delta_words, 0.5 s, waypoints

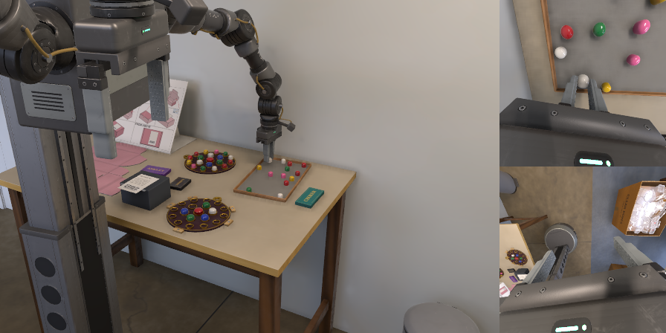R -128 188 510, 0 100 0, -30 0 -96, 110. L 74 741 1685, 0 100 0, -54 0 -84, 21. Base. Camera 779, 0 42 91, 100 0 0

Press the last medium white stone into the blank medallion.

R left 1 tipaway 0 L left 121 up 22 near 156 tipaway 0 close 21 B500500500
